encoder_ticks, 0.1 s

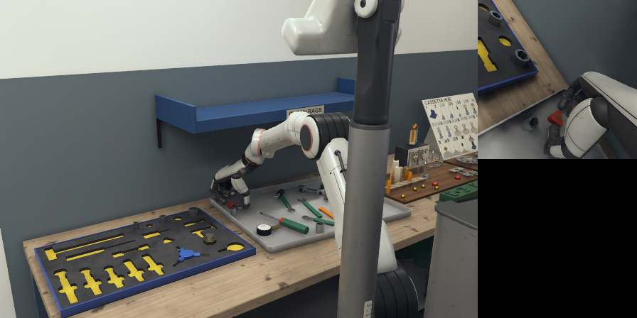R joints 7 35 76 19 42 -71, 819 -17 826, 10 -11 -99, 85 52 3, 22, tips 24 36 155, 24 97 157, 9 62 105, -14 58 93, -30 55 85. Torso joints 344. Base. Camera -508 545 1436, 87 -39 -29, -41 -91 -1
2127,2451,2916,2269,2525,1235,22,24,36,155,24,97,157,9,62,105,-14,58,93,-30,55,85,344,0,0,2048

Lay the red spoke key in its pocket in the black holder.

2127,2450,2917,2270,2523,1234,20,24,39,155,24,95,157,9,62,105,-14,58,93,-30,55,84,344,0,0,2048
